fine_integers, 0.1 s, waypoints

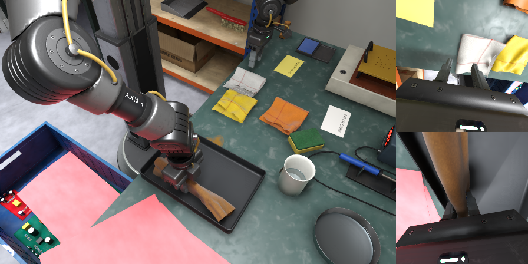R 409 -352 32, 11 1 -99, 4 100 1, 22. L 332 193 76, -1 -7 -100, -1 -100 7, 45. Base. Camera 637 -634 741, -35 51 -79, 83 56 0
40923,-35156,3242,621,30327,136,2221,33198,19318,7557,30707,-129,-80,4496,0,0,0

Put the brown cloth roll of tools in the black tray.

40846,-35216,3253,654,30414,-84,1891,33231,19183,7553,30684,-125,-56,4496,-3,-1,8
